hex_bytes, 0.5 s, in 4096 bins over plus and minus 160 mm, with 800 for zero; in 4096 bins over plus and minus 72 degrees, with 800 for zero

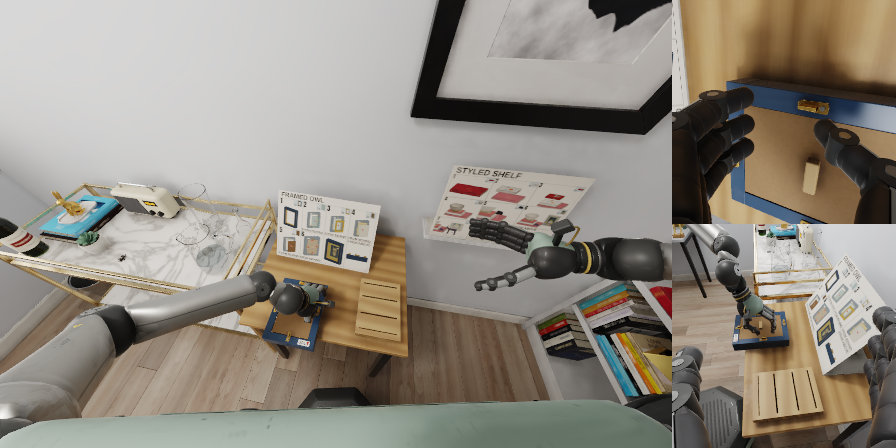R 314 414 276, -90 34 28, 27 -7 96, 126, tips 0 -75 145, 23 74 147, 0 74 147, -23 74 147. L -72 775 317, 22 92 34, -19 38 -91, 46, tips 0 33 145, 23 -31 146, 0 -31 147, -23 -31 147. Base. Camera 842, 0 75 66, 100 0 0

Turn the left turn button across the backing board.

8027FB800800800800000800800800800800800800800800800800800802759921800800800A32800800800800800800800800800800800800800800800
